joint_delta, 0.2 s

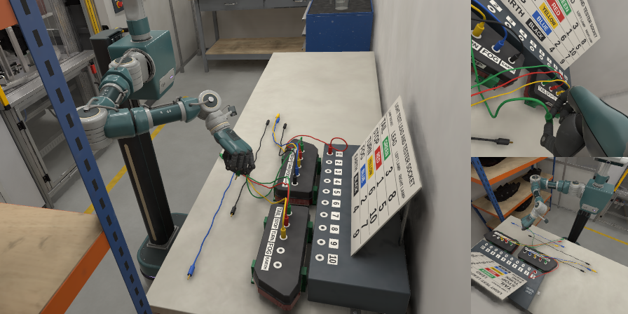R joints 84 79 -90 121 42 -80 60, 492 -381 148, -3 -31 -95, 95 -31 7, 2, tips 17 35 106, 18 58 108, 7 45 62, -11 43 56, -22 42 51. Torso joints 715. Base. Camera 776 -1198 788, -28 79 -55, 96 27 -10

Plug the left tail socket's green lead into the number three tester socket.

R506437538491554481573498t501511494i502489493m500500499r500500500l500501499 B500500500
